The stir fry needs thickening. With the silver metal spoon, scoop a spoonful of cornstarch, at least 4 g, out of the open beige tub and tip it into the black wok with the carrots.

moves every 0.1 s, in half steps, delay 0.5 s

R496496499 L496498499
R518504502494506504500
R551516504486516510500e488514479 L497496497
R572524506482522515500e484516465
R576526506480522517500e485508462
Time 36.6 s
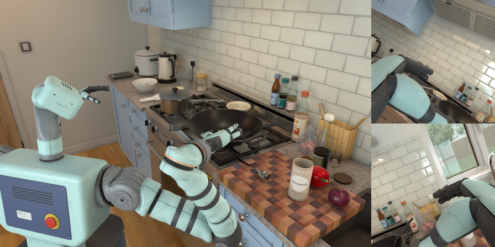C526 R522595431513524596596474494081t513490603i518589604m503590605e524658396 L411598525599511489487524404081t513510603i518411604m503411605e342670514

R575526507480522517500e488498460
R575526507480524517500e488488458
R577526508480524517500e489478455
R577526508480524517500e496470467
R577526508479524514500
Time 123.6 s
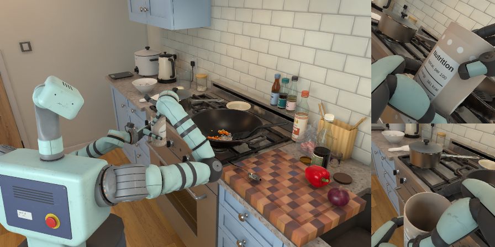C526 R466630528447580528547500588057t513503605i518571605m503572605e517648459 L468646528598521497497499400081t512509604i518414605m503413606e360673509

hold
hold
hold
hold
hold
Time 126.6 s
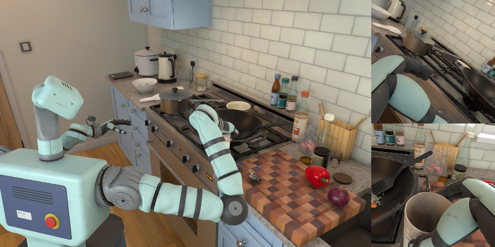C526 R533630486493580560599500511057t513502605i518571605m504572605e529646407 L431638528598521497497499400081t513510603i518411604m503411605e327672511

R580498446498538499500e498504493
R580500446498538499500
R580500446501538498500
R580502448501534498500
R574510452499528497500
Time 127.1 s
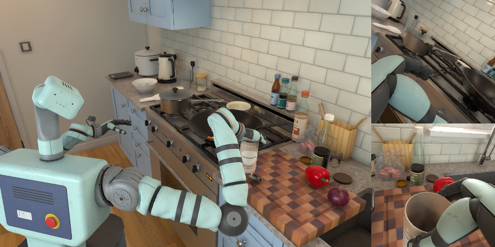C526 R557630472513580559597500478057t513503605i518571605m503572605e527648398 L431638528598521497497499400081t513510603i518411604m503411605e327672511

R568518459499520497500
R559526467e494528511
R548532474500504500500e493532510
R536532480
R521526486
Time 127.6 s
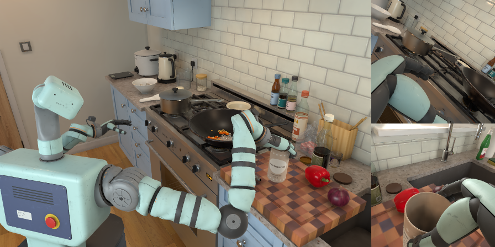C526 R580632458531580551585500448057t513503605i518572605m503572605e527648397 L431638528598521497497499400081t513510603i518411604m503411605e327672511

R509518492
R501512498
R496504499t500515500
hold
hold
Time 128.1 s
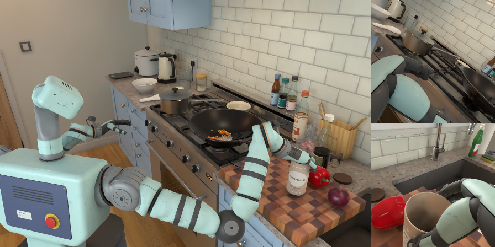C526 R594640451534580549582500442057t513503605i518571605m503572605e526654398 L431638528598521497497499400081t513510603i518411604m503411605e327672511

hold
hold
hold
hold
hold
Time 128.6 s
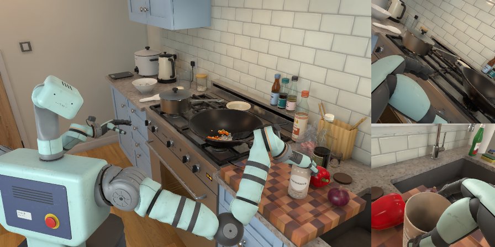C526 R595643450535580549581500442057t513503605i518571605m503572605e525656398 L431638528598521497497499400081t513510603i518411604m503411605e327672511

hold
hold
hold
hold
hold
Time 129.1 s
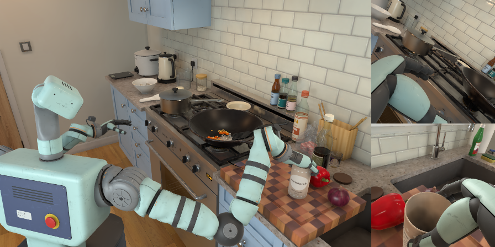C526 R595643450535580549581500442057t513503605i518571605m503572605e525656398 L431638528598521497497499400081t513510603i518411604m503411605e327672511

hold
hold
hold
hold
hold
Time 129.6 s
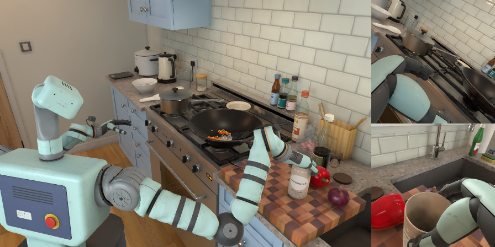C526 R595643450535580549581500442057t513503605i518571605m503572605e525656398 L431638528598521497497499400081t513510603i518411604m503411605e327672511

hold
hold
hold
hold
hold
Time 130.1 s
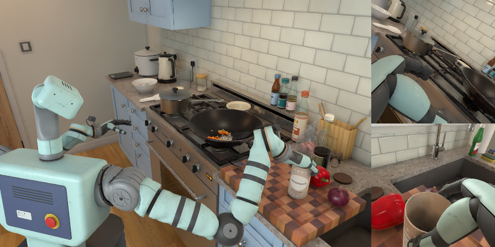C526 R595643450535580549581500442057t513503605i518571605m503572605e525656398 L431638528598521497497499400081t513510603i518411604m503411605e327672511

hold
hold
Rt499515499
hold
hold
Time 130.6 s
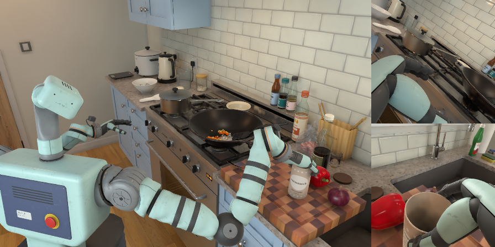C526 R595643450535580549581500442057t513503605i518571605m503572605e525656398 L431638528598521497497499400081t513510603i518411604m503411605e327672511

hold
hold
hold
hold
hold
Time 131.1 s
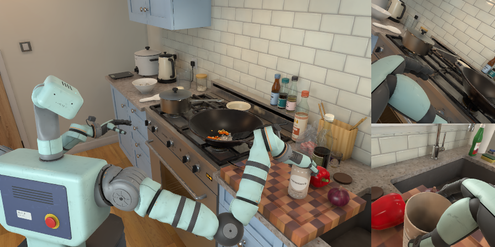C526 R595643450535580549581500442057t513503605i518571605m503572605e525656398 L431638528598521497497499400081t513510603i518411604m503411605e327672511

hold
hold
hold
hold
hold
